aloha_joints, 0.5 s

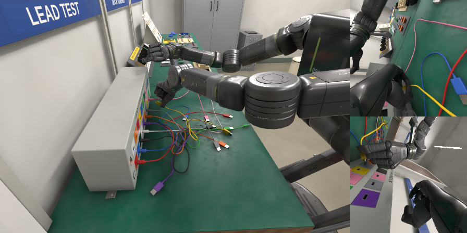R joints 54 38 -23 67 134 -56 -151, 680 -245 200, 91 42 -6, -38 87 32, 10, tips 17 29 107, 18 65 108, 6 44 74, -10 41 66, -22 39 59. L joints 88 -1 -94 59 82 -37 -37, 611 -164 28, 47 0 -88, 0 100 0, 0, tips 17 -40 108, 19 -52 109, 7 -45 62, -11 -43 55, -22 -42 50. Torso joints 221. Base. Camera 569 512 431, -2 -83 -56, -100 4 -2
[1.539, -0.026, -1.637, 1.021, 1.424, -0.647, -0.651, 0.00, 0.017, -0.040, 0.108, 0.019, -0.052, 0.109, 0.007, -0.045, 0.062, -0.011, -0.043, 0.055, -0.022, -0.042, 0.050, 0.935, 0.663, -0.407, 1.164, 2.347, -0.986, -2.635, 0.11, 0.017, 0.029, 0.107, 0.018, 0.065, 0.108, 0.006, 0.044, 0.074, -0.010, 0.041, 0.066, -0.022, 0.039, 0.059, 0.221, 0.000, 0.000, 0.000]

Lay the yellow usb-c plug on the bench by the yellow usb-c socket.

[1.494, -0.055, -1.548, 0.897, 1.601, -0.736, -0.952, 0.00, 0.018, -0.047, 0.104, 0.020, -0.045, 0.104, 0.007, -0.045, 0.063, -0.011, -0.043, 0.055, -0.022, -0.042, 0.050, 0.935, 0.663, -0.407, 1.164, 2.347, -0.986, -2.635, 0.11, 0.017, 0.029, 0.107, 0.017, 0.065, 0.107, 0.007, 0.043, 0.074, -0.010, 0.041, 0.066, -0.021, 0.039, 0.059, 0.221, 0.000, 0.000, 0.000]
